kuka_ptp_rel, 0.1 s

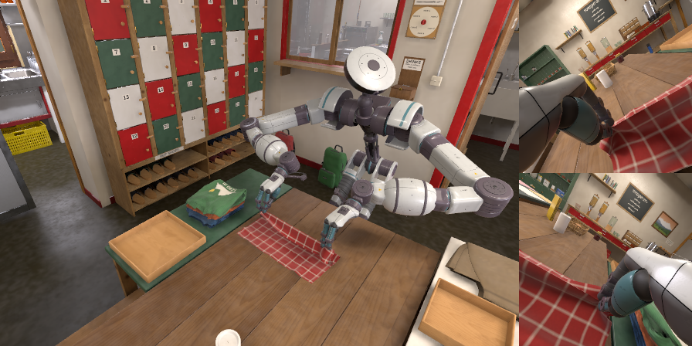R joints 98 49 -80 122 12 -76 81, 766 -119 97, 41 -1 -91, 91 -1 41, 0, tips 20 46 154, 29 61 154, 6 60 155. L joints 102 59 -84 123 14 -65 81, 768 206 98, 41 0 -91, -91 0 -41, 0, tips 20 -48 153, 31 -63 155, 6 -57 153. Torso joints 344. Base. Camera 1568 564 902, -64 -57 -51, -67 74 2

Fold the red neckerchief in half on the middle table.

R: PTP_REL {A1 -0.74, A2 -0.47, A3 -0.15, A4 -1.37, A5 -1.67, A6 1.07, A7 0.40}
L: PTP_REL {A1 -0.64, A2 -0.46, A3 -0.18, A4 -1.25, A5 -1.53, A6 1.08, A7 0.92}
